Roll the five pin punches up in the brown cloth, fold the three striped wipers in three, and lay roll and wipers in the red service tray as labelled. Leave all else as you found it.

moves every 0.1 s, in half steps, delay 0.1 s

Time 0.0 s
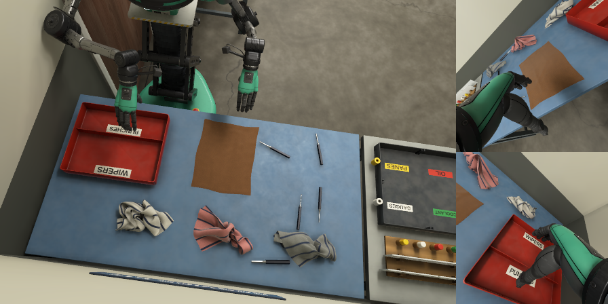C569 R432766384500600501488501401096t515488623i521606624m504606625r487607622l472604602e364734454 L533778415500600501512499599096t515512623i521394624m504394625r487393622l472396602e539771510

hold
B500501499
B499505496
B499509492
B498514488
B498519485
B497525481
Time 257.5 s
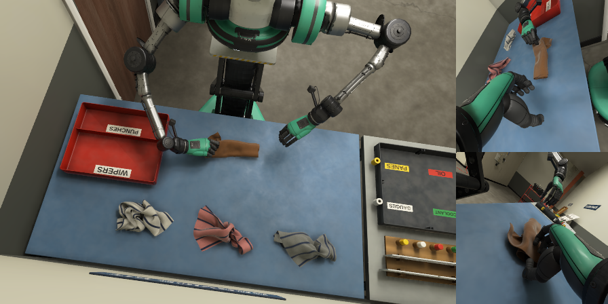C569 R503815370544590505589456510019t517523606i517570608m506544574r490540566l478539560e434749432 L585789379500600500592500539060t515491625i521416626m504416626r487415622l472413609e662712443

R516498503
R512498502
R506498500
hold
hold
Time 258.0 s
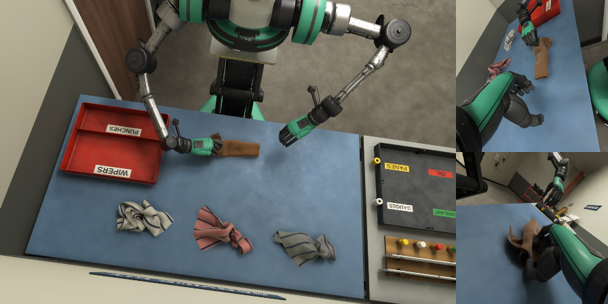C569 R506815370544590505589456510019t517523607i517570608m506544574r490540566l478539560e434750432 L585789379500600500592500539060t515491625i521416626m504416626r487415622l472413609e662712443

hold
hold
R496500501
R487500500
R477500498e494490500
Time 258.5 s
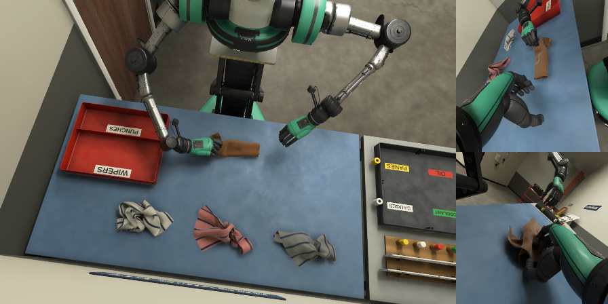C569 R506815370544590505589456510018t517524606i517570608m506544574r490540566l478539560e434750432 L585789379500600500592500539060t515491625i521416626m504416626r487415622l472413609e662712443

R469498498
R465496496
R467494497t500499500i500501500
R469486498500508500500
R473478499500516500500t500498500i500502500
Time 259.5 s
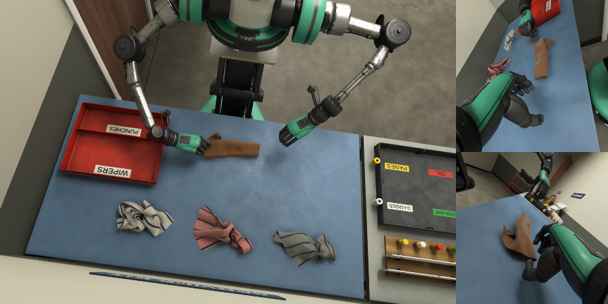C569 R493807369541591497591459490022t517521606i517573608m506544574r490540566l478539560e424744441 L585789379500600500592500539060t515491625i521416626m504416626r487415622l472413609e661712443

R497484503503530510500t499498500i499502500
R497484503503530510500t500498500e473466522
R497484503503530510500t500498500i500502500
R497484501503530510500t500498500
R499486502505530510500t500497501i500502500
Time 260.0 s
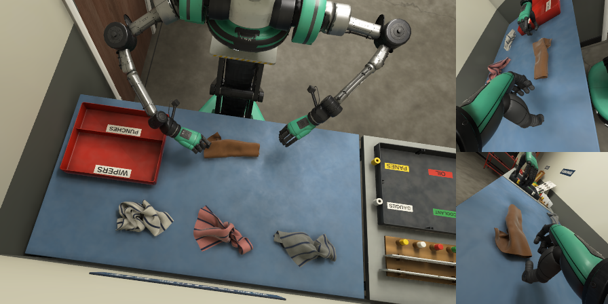C569 R492803370529595489587469462027t516518606i516576608m506544574r490540566l478539560e416735448 L585789379500600500592500539060t515491625i521416626m504416626r487415622l472413609e662712443

R499488502505530510500
R499490504503530510500t500498501i500502500
R501492504504528508500
R501494503504526508500t499499501i499502501
R502496501502522507500
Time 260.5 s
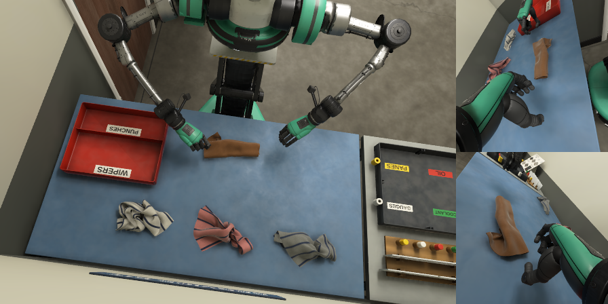C569 R491801370519597487578476442030t516515608i516578608m506544574r490540566l478539560e413728449 L585789379500600500592500539060t515491625i521416626m504416626r487415622l472413609e662712443

R500498500501514504500
R500498500501508503500t500499500
hold
hold
hold
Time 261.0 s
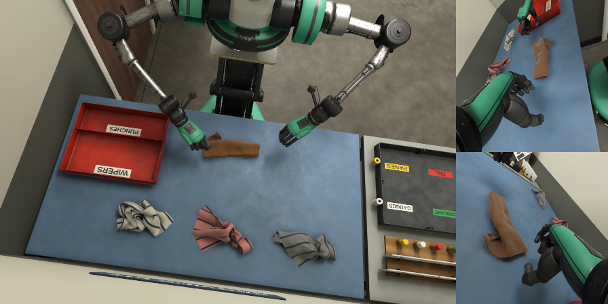C569 R492801370515598486573479435032t515514608i516579609m506544574r490540566l478539560e413727449 L585789379500600500592500539060t515491625i521416626m504416626r487415622l472413609e662712443

Rt500500501i500501502m500500501
Rt501496507i500507509m500501511r500500503l501500501
Rt503488514i502516515m499511532r499501525l501498514
Rt500479513i504521512m498539546r497526550l499510538
Rt498480507i505514505m498558536r498560549l494541546
Rt499488501m499549516r499558527l492562527
Rt499496500i502503500m500522502r500539504l495550504
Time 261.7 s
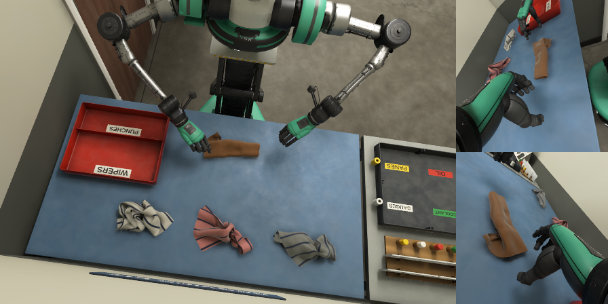C569 R492801370515598486573479435082t516494624i519602625m504580623r488566618l477550600e413727449 L585789379500600500592500539060t515491625i521416626m504416626r487415622l472413609e662712443

Rt500497499m500509499r500516498
Rm500504500l500510495
hold
hold
hold
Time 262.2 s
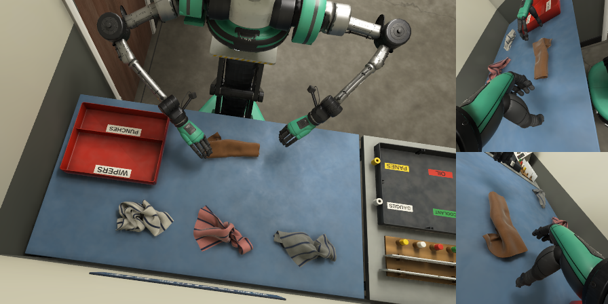C569 R492801370515598486573479435096t515488623i521605624m504606625r487606622l472604602e413727449 L585789379500600500592500539060t515491625i521416626m504416626r487415622l472413609e662712443

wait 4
R502500501500502500500 L494500500500494500500t500501500i500499500m500499500r500499500l500499500
R504500499502508501500 L484504498500488500500t500503500i500497500m500497500r500497500l500497500
R508500501504514501500 L472508496500482500500
R513500500506520502500 L461512495500476500500t500503500i500497500m500497500r500497500
R515500499505524504500 L456514493498470499500t500503500i500497500m500497500r500497500l500498499
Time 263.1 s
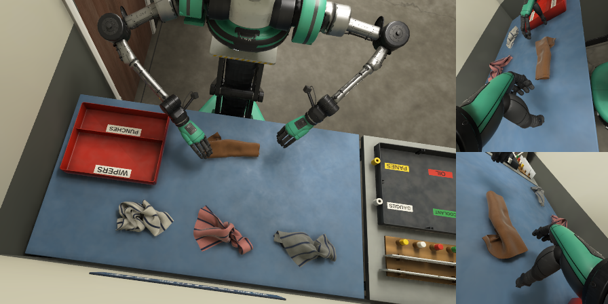C569 R492801370514598487569481431096t515488623i521605624m504606625r487606622l472604602e413728449 L582790379500600500589500546064t515493625i521414626m504413626r487413622l472410609e661715442

R516498497505526504500 L452514492497468501500t500503500i500497500m500497500r500497500
R515498499505528504500 L452516492497466501500t500504500i500496500m500496500r500496500l500496499
R515500499505528504500e511518487 L452518492499466502500
R515500499505526504500 L455518490499466502500t500505500i500496500m500496500r500496500l500494498
R515500499505526504500 L455518489497468501500m500497500
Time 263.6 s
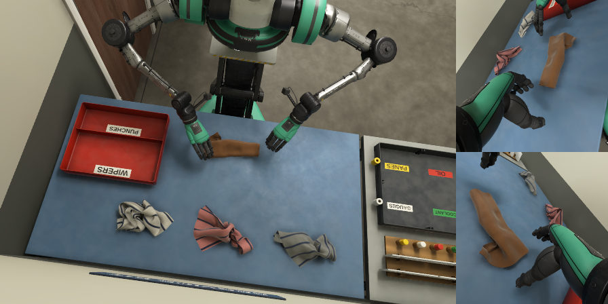C569 R496801370508599489552487416096t515488623i521605624m504606625r487606622l472604602e416734447 L569795377500600500573500568074t515497625i521408626m504409626r487408622l472407608e657731439

R515504499506526502500 L455518489497468501500t500503500i500497500m500497500r500497500l500498499
R517504500506526502500 L456522491497468501500t500502500i500498500m500497500l500498499
R516510502508524503500 L456524491498468499500
R516512502506524502500 L456524491498468499500t500502500i500498500r500498500l499496499
R515514501506524502500 L459524490500468500500
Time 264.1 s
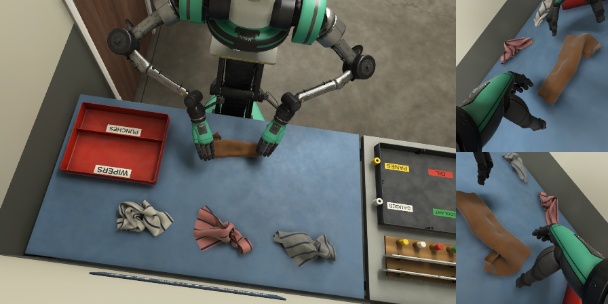C569 R500802370503600493531493405096t515488623i521605624m504606625r487606622l472604602e420739443 L558800374499600499550502586083t515502625i521404626m504404626r487404622l473405607e646751436

R514514503506522502500 L463524491499470502500m500499500
R510512501504516501500 L472520495497478501500
R506508500504510501500 L482512498498486499500
R504504501502506501500 L492506499
L496502499500498500500
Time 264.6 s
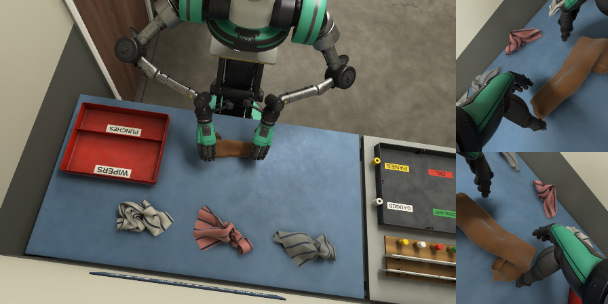C569 R503805371501600497515497401096t515488623i521605624m504606625r487606622l472604602e425745439 L550806372499600498529502596086t515504625i521403626m504403626r487402622l472402606e634763435

hold
L500498500
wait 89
R500500500t500503501i500497501m500496500r500498500l500498501 L500500500
R500504500t500501500i500501500m500499500r500500499l500501500 L500504500
R502508501t500501500i501500500r500499500l500500501 L500510500t500501500i500499500
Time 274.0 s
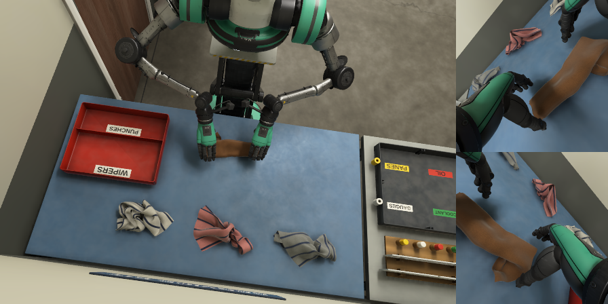C569 R503806371501600497514497401096t515488623i521605624m504605625r488606622l472603603e425745439 L549806372499600498529502596086t515504625i521403626m504403626r487402622l472402606e633764435

R502518501i500501500r500501500 L502518501t500496501i499501500m500501500
R502524501499498502500i500499500m501500500r500499500 L502526501t500499500r500501500
R502528501m500499500 L502528501t500495501e501498503
R502526501t500500501 L500528500t500488501i500505501m500503500
R501520503 L501522498498502499500t501482501i500509501m500505500
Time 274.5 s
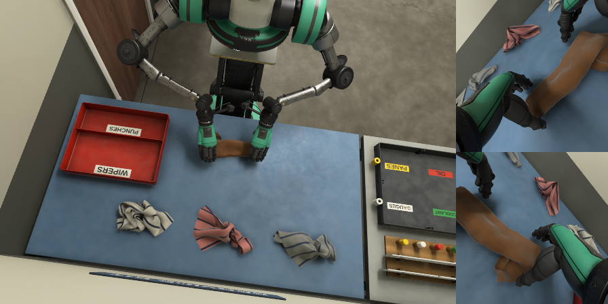C569 R503811371500600497515497401096t515489623i521604625m504605625r488605621l472602604e427747440 L550812372500600498529502596082t515500625i521404626m504404626r487403622l472402606e633764436

R502514501 L500514500
Lt500512498i500495499m500497500l501501501
R500502500
L500500500l500501500
hold
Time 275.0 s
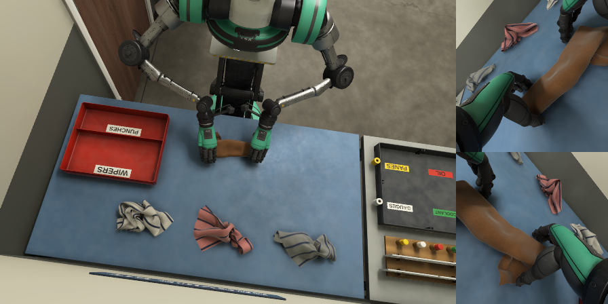C569 R504814371500600497515497401096t515489623i521604625m504604625r488605621l472602604e428748440 L550814372500600497530503595078t515498625i521405626m504404626r487403622l473403606e633764436

L500500500
hold
hold
R499502502500502500500 L500502500502498501500
R499506502 L498506499
R502508501 L498506499
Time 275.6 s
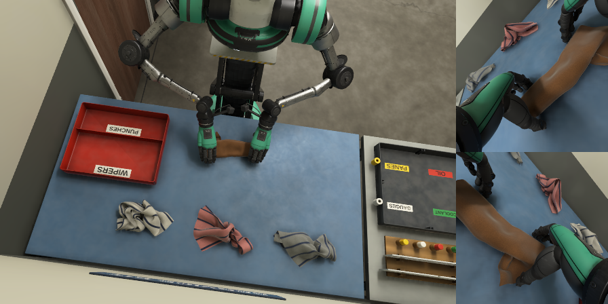C569 R503814371500600497514497401096t516489623i521604625m504604625r488605621l472602604e428748440 L550815372499600498529502596085t515503624i521404626m504403626r487403622l473406607e633764436

R500506500 L500504500
L500504500
L500506500
hold
Rt500501500 L502504501
Lt500499501
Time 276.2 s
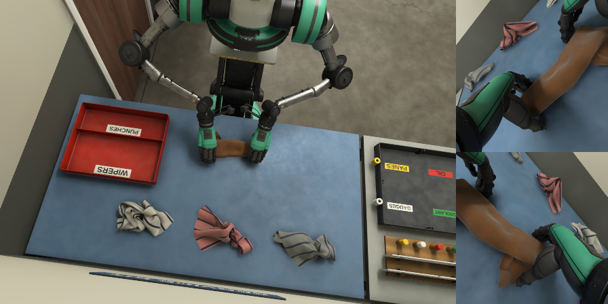C569 R503814371500600498514498401096t515489623i521604625m504604625r488605621l472602604e428749440 L549815372499600499529502596085t515503624i521404626m504403626r487403622l473406607e632765436

Rt501502501
hold
Lt500499500
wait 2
Rt500503501i500498501m500498500r500498500l500499500 Lt500498500i500502500m500502500r500502500l499498499
Rt500505501i500495501m500499500r500493500l500496502 Lt500497500i500501500m500501499
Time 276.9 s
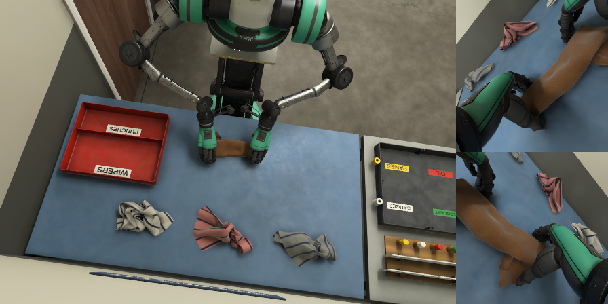C569 R503814371500600498514498401096t515490624i521604625m504604625r488605621l472602604e428749440 L549815372499600499529502596085t515503625i521404626m504403626r487403622l473406607e632765436

Rt500502501i500498501m500498500r500498500l500501500 Lt500486501i500506501m500503500
R500504500t500506502i500497501r500496500l499500500 Lt501475501i500512501m500506500
Rt500504501i500499500m500498500r500500501l500502499 L500504500497500501500m500506500r500502500l500498499
Rt501505501i500499500m500499500r500497500l500498501 L501504498t501474499i500510500m500507500r500506500l500502501
Rt501514503i500496501m500498500 Lt500509499i500493499m500498500r500502500l500498499
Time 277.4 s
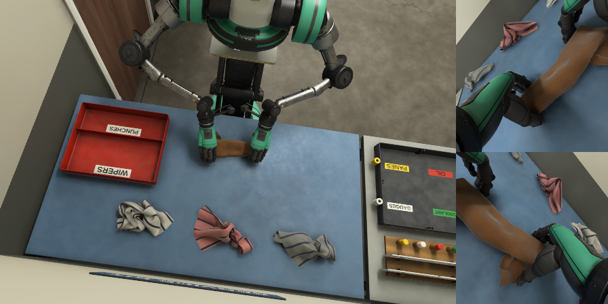C569 R504814371500600498514498401094t514491624i521599626m504602625r488599622l472599605e428749440 L549815372499600499529502596063t515490626i521415627m504410625r487406622l473408608e632765436

Rt501503501i500501500m500499500r500500499l500499500 Lt500517498l499497499
Rt501511503i500496501m500497500r500498500l500499501 L501504498t500522498
Rt501519503i500492501m500495500 Lt500516497
Rt501530502i499487501m500493500l500499501 Lt500503499i500501500m500502500r500502500l500501500
R498504499t502531501i499488500m500493500 L500502500t500491501m500502500r500505500l500504501
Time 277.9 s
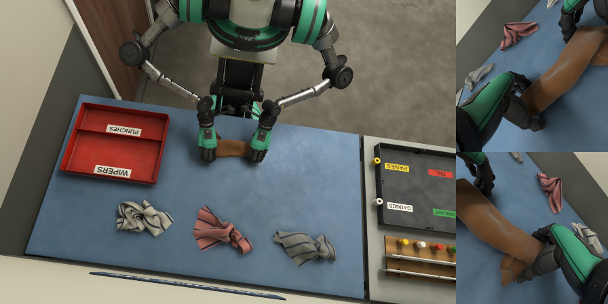C569 R504814371500600498514498401084t514497626i521594627m504598625r488596622l472597606e428749440 L549815372499600498529502596080t515503624i521408626m504408625r487408622l472406608e633765436

Rt502525499i500491500m500494500r500498500l500498501 Lt500479502i500506501m500504500r500501500l500502501
R496506499t502513497i500495499m500495500r500496500l500496502 L501504498t501470499i500512500m500506499l500499500
Rt502512495i500481496m500485499r500494500l500495502 Lt501476499i500509500r500501500l500501500
Rt501509495i500485497m500482499r500489500l500490502 Lt501481498i500509499m500507500r500508500l500507501
Rt500504498i500489498m500484499r500486500l500487501 L501504498t500516501i500493500m500497501r500502500l500501500
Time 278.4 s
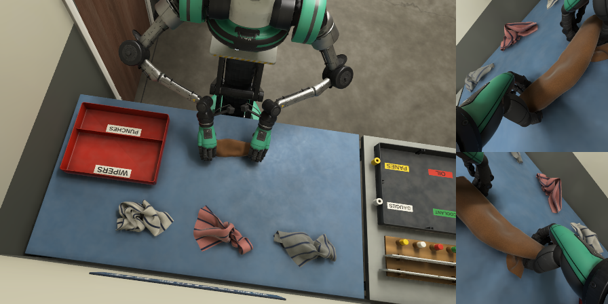C569 R503814371500600498514498401030t516531624i520572625m504582625r488590622l472592608e428749440 L549815372499600498529502596047t515479624i521420626m504415624r487411622l472410609e633765436

Rt499498500i500497500r500484500l500485500 Lt500521501m500496501
R500502500t499496501i500498500m500497500r500483500l500484500 Lt499524499
Rm500499501r500487500l500488500 L501504503t499518498i500498499
R500504500t500497501
Rt500496501l500497500
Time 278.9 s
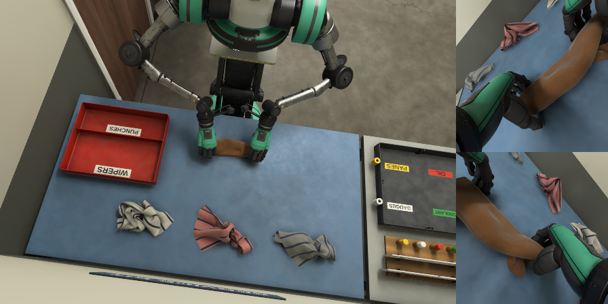C569 R503814371500600497514497401024t515530623i520568625m504570625r488568622l472570609e428749440 L549815372499600498529502596072t515500624i521413626m504412626r487412622l472410609e633765436

Rm500499500r500498500l500498500 L500502500t501500500
Lt500497501
Rm500499500 L500504500t501495501
Rt500496501r500499500l500499500 Lt501493501
Lt501492501
Lt501491500
L499502497t501490500
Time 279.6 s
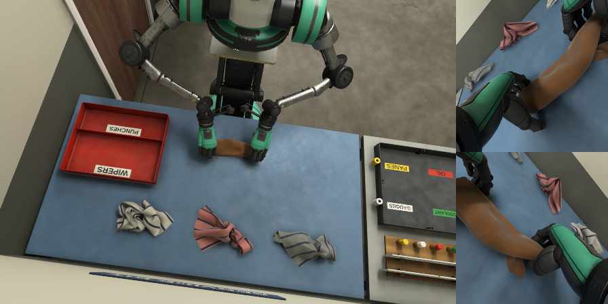C569 R503814371500600497514497401024t515529623i520568625m504569625r488563622l472565609e428749440 L549815372499600498529502596074t515502624i521413625m504412626r487412622l472410609e633765437

Lt501490500
Rt500496501i501500500 Li500502501m500502500r500501500l500501501
Rt500491502i501505501m500505501r499507501l500507501 L501504498t500494501i500503501r500505500l500505501
Rt500481502i500516501m500515501r499519501l499518501 Lt500496501i500501500r500501500l500502500
Rt500474501i500521500m500519500r500524500l500524499 Lt500495501
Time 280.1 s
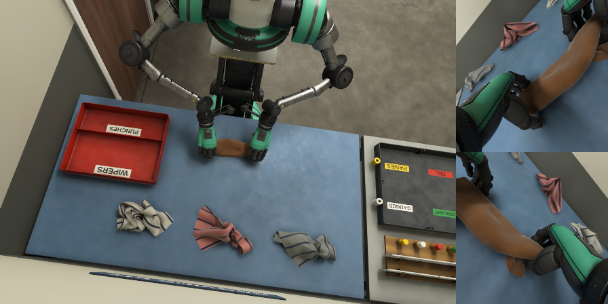C569 R503814371500600497514497401030t515527624i521572626m504572626r487568622l472570610e428749440 L549815372499600498529502596066t515495624i521415626m504414626r487415622l472414610e632765436

Rt500475499i500517499m500516499r501517500l500519497 L501504498
R499506502t500479498m500509499r501512499l501510497 Lt500495501
Rt500485498i500503500r500506499l501503499 L501502498t500494500
Rt500490499l501502500
Rt500501500i500497500m500498500r500498500l501499501 Lt500497500i500502500m500502500r500502500l500502500
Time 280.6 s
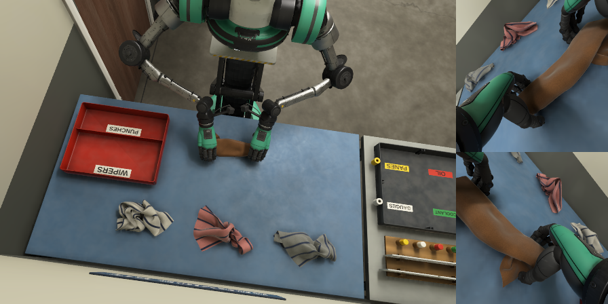C569 R503814371500600497514497401080t515496623i521592625m504591625r488592622l472594608e428749440 L549815372499600498529502596064t515492625i521414625m504414626r487413622l472412609e633765436

Rt500510502i500495500r500493500l500494502 Lt500498500m500501500r500504500l500504500
Rt500506501i500498500r500498500l500498501 Lt500491500i500505500m500503500r500506500l500506500
Rt501508501i500498500m500499500r500498500l500499500 L501504498t500483499i500508500m500505499r500505500
Rt501515501i500494500m500496500r500496500l500496500 L501504498t501480498i500509499m500506499r500504500l500503500
Rt501505500i500498500m500498500r500499500l500499500 Lt501480497i500511499m500507499r500505500l500504500
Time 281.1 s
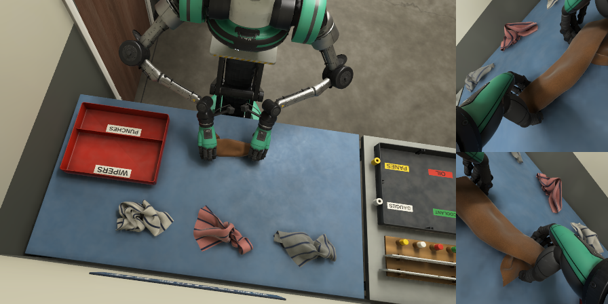C569 R504814371500600498514498401068t515504624i521586625m504588625r488587622l473588609e428749440 L549815372499600498529502596044t515479624i521422625m504420625r487420622l472419609e633765436

Rt501508500i500496500m500498500r500496500l500497500 Lt500510500i500496500m500498500r500498500l500497500
Rt501500500i500502500r500502500l500501500 Lt499517502i500492501l501497500
Lt499520502i501491501m500496501l501497500
Rl501501500 Lt499515500i500498500l500499500
Rt500503500i500499500m500498500r500498500l500499500 Lt500509500i500503500m500502501r500501500l500501500
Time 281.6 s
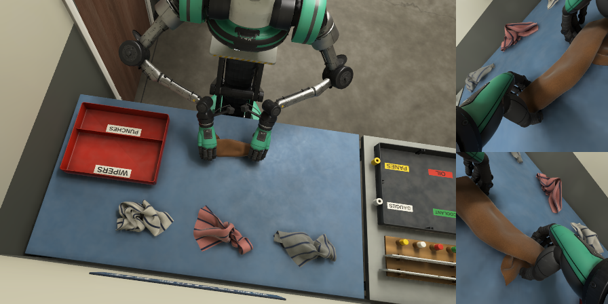C569 R503814371500600498514498401065t515507624i521586625m504586625r488587622l472588609e428749440 L549815371499600498529503596056t515488625i521417626m504418625r487418622l473417609e633765436

Rt500506500i500497500m500499500r500493500l500495500 Lt500504500m500502500
R500502500t500513500i500493500m500497500 Lt500501500
Rt501521498i500490499m500495499l500496500 Lt500499500
Rt500499500i500502500m500499500r500503500l500503500 Lt500498500
R499504497t500491500r500504500l500503500 Lt500497500
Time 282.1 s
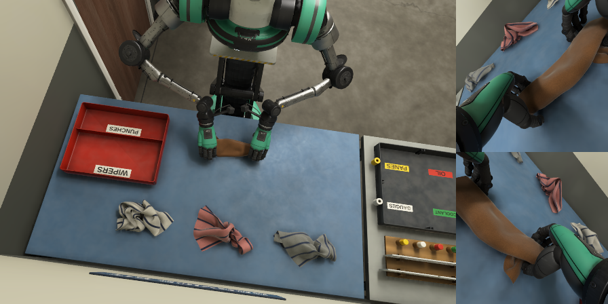C569 R503814371500600498514497401045t515520624i521578625m504582625r488581622l472583609e428749440 L549815372499600498529502596057t515492624i521421626m504420625r487419622l473418609e633765436

Rt500486501l500503500 Lt500496500
Rt500489500m500501500 Lt501495500
R499504502t500492500m500501500l500501500 L500502500t501494500
Rt500494500 Lt501493500
Lt501493500
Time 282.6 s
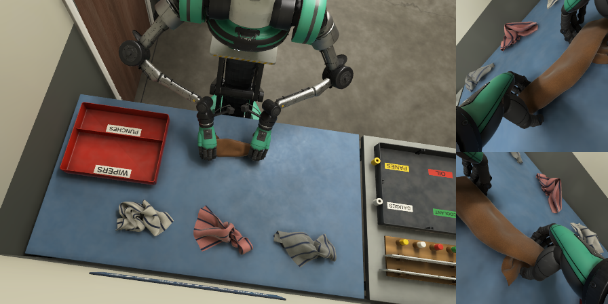C569 R504814371500600497514497401062t515507624i521584625m504584625r488584622l472587609e428749440 L549815372499600498529502596054t515490624i521421626m504420625r487419622l473418609e633765436

Lt500494500
Rt500501500i500497500m500498500r500498500l500497500 L501504498i500502500m500502500r500503500l500502500
Rt500504500i500498500m500499500r500495500l500494500 Lr500507500l500506500
Rt501515500i500493500m500496500r500495500 Lt501489499i500506499m500503499l500506500
Rt502527497i500488499m500493499r500496500l500497500 Lt501481497i500510498m500505499r500505499l500505500
Rt502528496i499487499m500492499r500496500l500497500 L501502498t501482497i500509499m500505499r500503499l500503500
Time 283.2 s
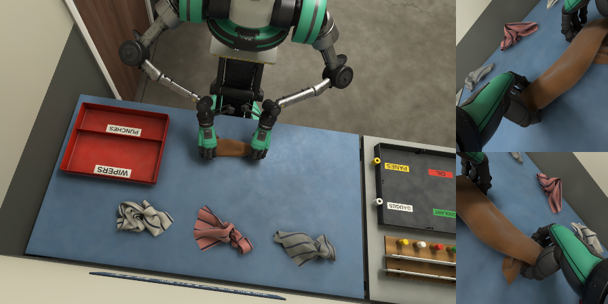C569 R503814371500600498514498401053t515512624i521579625m504581625r488580622l472581609e428749440 L549815372499600498529502596043t515482624i521425625m504423625r487426622l473424609e633765436

Rt501514498m500493499r500492500l500493500 Lt499507501i500496501m500499501r500496500l500496500
R501500498500500500500t500500501i500496500m500494500r500490500l500490500 L500502500t499513502i500493501m500497501
R500502500t499496501m500495500r500491500l500491500 Lt499515502i500493501
Rt499495501r500494500l500494500 Lt499512501i500498500
Ri500498500m500497501r500496500l500496500 Lt500510501
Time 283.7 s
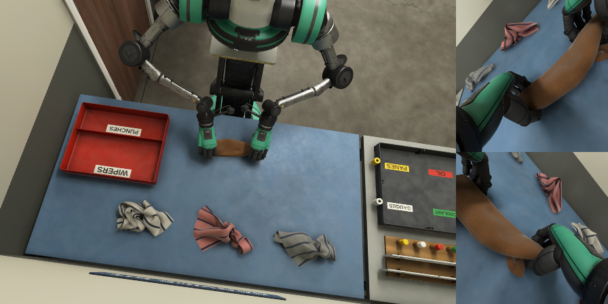C569 R503815371500600497514497401025t516529623i521569625m504570624r488567622l472569609e428749440 L549815371499600497529503596046t515483624i521421626m504423625r487423622l473421609e633765437

R499504502t499495501i500499500m500499501 Lt500508500
Rr500498500 Li500501500
Rm500499500l500499500 L499504502t500499500i500503500m500502500r500502500l500502500
Rt500493501i500502500m500502500r500503500l500503500 Lt501493499r500506500l500506500
Rt500489501i500507500m500507500r500510500l500510500 Lt501482498i500508499m500504499
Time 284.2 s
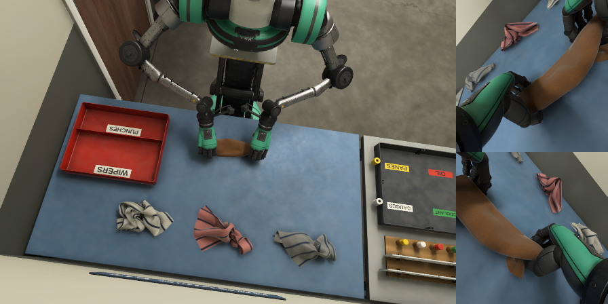C569 R504815371500600497514497401026t515528623i521570625m504569625r488565622l472567609e428749440 L549815372499600498529502596047t514486624i521424626m504424625r487425622l473423609e632765436

Rt500487502i500509500m500510500r500513500l500514500 Lt502472494i500513497m500507498r500504500l500504500
Rt500487502i500507500r500510500l501510500 Lt500501501i500499500m500499500r500497500l500497500
Rt500488501r500506500l501506500 Lt500511502i500494501m500497501
Rt499488501 L500502500t500516502i500493501
R499506502t499489500 Lt500513501i500498500
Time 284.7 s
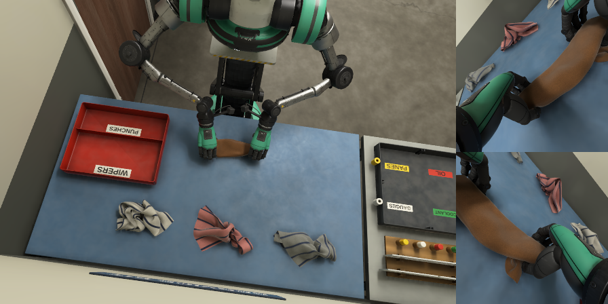C569 R504814371500600498514498401046t515518624i521579625m504579625r488579622l473582610e428749440 L549815371499600497529503596037t515477624i521425625m504425625r487425622l472423609e633765437

Rt500496501i500498500m500498500r500498500l500498500 L501504503t500508501i500502500m500502500r500502500l500501500
R499504502t500506500m500499500r500494500l500493500 Lt500498500m500501500r500506500l500505500
Rt501514499i500495500m500497500 Lt500489499i500505500m500502500
Rt501520497i500492499m500496499 Lt501482497i500507499m500503499
Rt502522495i500490499m500494499r500498499l500498500 L501504498t501479495i500509498m500505498l500502500
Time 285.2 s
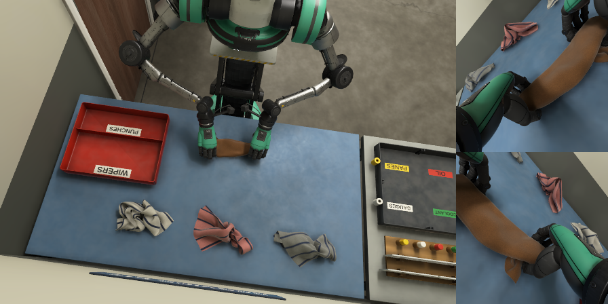C569 R504814371500600498514498401034t515525623i521574625m504576625r488574622l473576610e428749440 L549815372499600498529502596030t515473623i521429625m504427625r487430622l472427609e633765437

Rt501517496i500491499m500494499r500496500l500496500 Lt501483496i500510498m500506499r500503500l500503500
Rt501506499i500494499r500495500l500495500 Lt501492498i500506499m500503500l500504500
R500502500t500500501i500496499m500498500r500495500l500495500 Lt501498500r500503500l500504500
R500504500t500498501i500497500r500496500 L500502500t500502501i500502500m500501501r500503500l500504500
Rt500497501i500498500l500498500 L500504500t500503501i500501500
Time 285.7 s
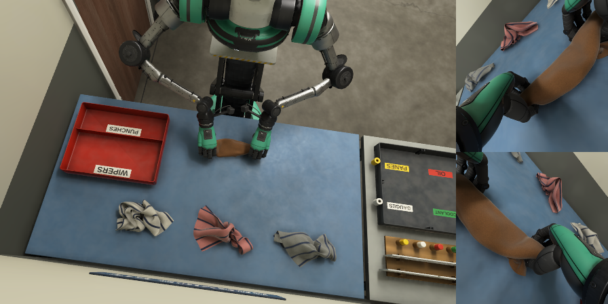C569 R504815371500600497514497401022t516533622i521570625m504571624r488568622l472570610e428749440 L549815372499600498529503596018t515465622i521432625m504432624r487433622l472432609e633765437

Rt500496501i500499500 Lt500504501r500502500
Rt500496501r500499500l500499500 L499506502i500501500r500502500l500501500
R499504502t500496501 Lm500499500
Rt500494502i500500501m500500501r500501500l500501500 L499504502t500505502r500499500l500499500
Rt500492502i500499501m500499501r500504500l500503500 Lt500507502m500500501r500496500l500496500
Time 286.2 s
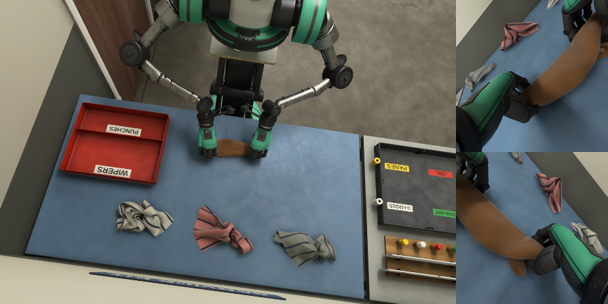C569 R504815371500600497514497401023t515532623i521570625m504570624r488566622l472568610e428749440 L549815371499600497529503596019t515466622i521432625m504433625r487436622l472434609e633765437

Rt500491502 Lt500506502i500499500r500498500l500498500
Rt499491502 Lt501500501i500502500m500502500r500502500l500502500
Rt499491501i500498499 Lt501497500i500504500m500502499
R499504502t499496501i500496499m500497500r500497500l500498500 Lt501495499i500505499m500502499r500503500
Rt500502500i500495499m500499500r500493500l500494500 Lt501489497i500509498m500504499r500502500l501502500
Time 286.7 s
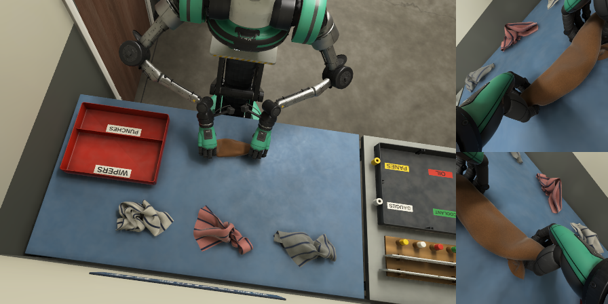C569 R504814371500600497514497401027t515527624i521569626m504569625r488570622l472571610e428749440 L549815372499600497529503596019t515467623i521432626m504434625r487436622l472434609e632765437

Rt501510498i500492499m500497499 L500504500
Rt502517495i500489497m500496498 Lr500501500
Rt502520494i499488497m500495498r500498500l500498500 Lt502491497i499508498m500502499r500502500l500502500
Rt502523491i499485495m500494498 Lt502487496i499510498m500503499
Rr500499500 L502504501t502489496i499509498
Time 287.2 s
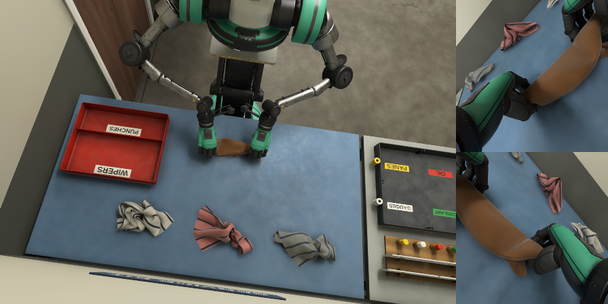C569 R504815371500600498514498401017t515534622i521567625m504565624r488563622l472565610e428749440 L549815372499600497529503596009t515461622i521436625m504438624r487439622l473437609e632765437

Rt503519493i500485496r500499500l500499500 Lt502491497r500501500l500501500
Rt503517494m500495499 Lt501494498i500506498r500502500l500501500
Rt502512496i500487496m500496499r500498500l500498500 L500504500t501497499i500505499m500501500l500501500
Rt501508499i499490498m500497500 Lt501495499i500506499m500502500l500501500
Rt500502500i500493498m500498500 Lt502487495i500510497m500504499
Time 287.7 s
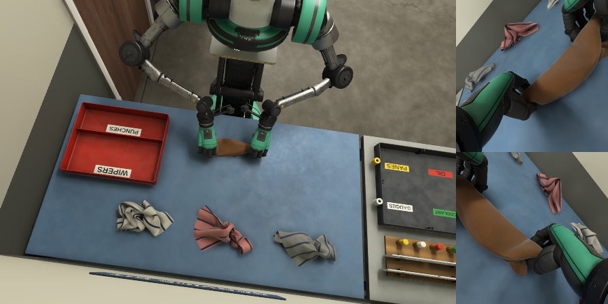C569 R503814371500600497514497401016t515535622i521567626m504565624r488561622l472563610e428749440 L549815372499600497529503596007t515460622i521437625m504439624r487441622l473439609e633765437

Rt501502500i500494499m500499500 Lt503481492i500513496m500506498l500501500
Rt501505499i500493499m500499500r500499500l501499500 Lt503479490i499515495m501506497r500501500l500501500
Rt501507499i500492499m500498500 Lm501506498l500501500
R499502502t501508498i499491498 Lt503481491i499515495
Rt501510497i499490497m500497499r500499500l500499500 Lm500506498l500501500
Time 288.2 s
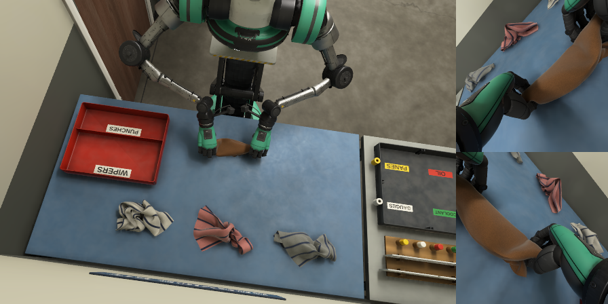C569 R503814371500600497514497401017t515533624i521566626m504564625r488560622l473561610e428749440 L549815371499600497529503596003t516456621i520438625m504440624r487442622l472440609e633765437

R500504500t501511497i499489497r500498500 Lt503481491i500516495r500501500
Rt501512496m500496499 Lt503480491m500507498l500501500
Rt502514496i500488497
L499506502t502480490i499517494m500507497r500501500l500501500
Rt502516495i500487496l500499500 Lt502479490m500508497r500502500l500501500
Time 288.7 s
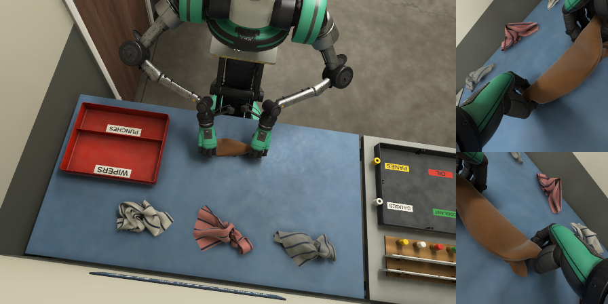C569 R503814371500600497514497401017t515533624i521566626m504564625r488558622l473561610e428749440 L549815371499600497529503596002t516456621i521438625m504441625r487443622l472442609e633765437

Rt502517494i500486496m501495498 L499504502l500501500
Rt502518494
Rt502519493i499485495 Ll500501500
Rt502520493i499484495m500494498 Li500518494
Rt502521492
Rt503522492i499483495
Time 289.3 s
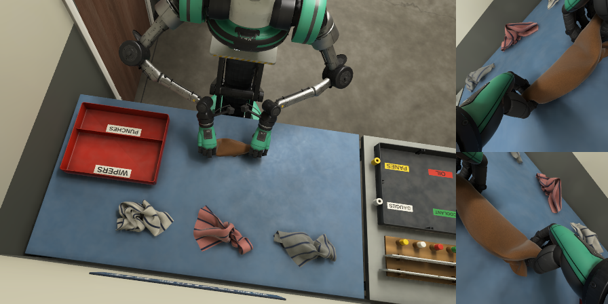C569 R503814371500600497514497401016t515533623i521565626m504564625r488558622l472560610e428749440 L549815371499600497529503596001t516456622i521438625m503442625r487445622l472443609e633765437

Rt503523491 Lr500501500
Rt503524490i499482494m500493497 Lt502479489m501507497
Rt503525490i499481494m500492497
Rt503520493i500484495m500493498
Rt502514495i500487496m501495498
